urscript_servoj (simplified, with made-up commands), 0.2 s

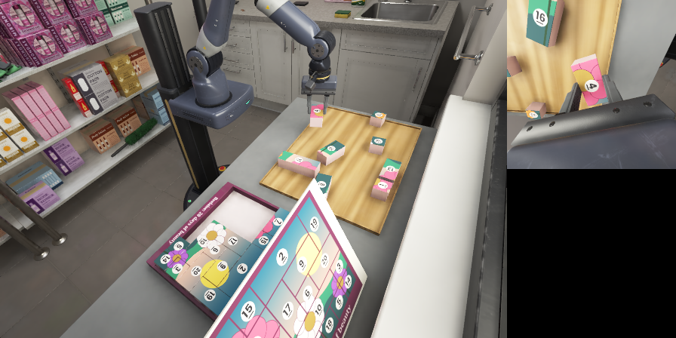R joints -6 39 86 0 55 74, 521 46 114, 0 1 -100, -93 -36 0, 42. Torso joints 556. Base. Camera 845 -746 653, -46 56 -69, 83 56 -10
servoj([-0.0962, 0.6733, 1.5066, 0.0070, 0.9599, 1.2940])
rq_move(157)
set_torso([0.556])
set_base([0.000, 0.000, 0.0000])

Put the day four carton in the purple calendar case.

servoj([0.0244, 0.6779, 1.4936, 0.0030, 0.9677, 0.8616])
rq_move(180)
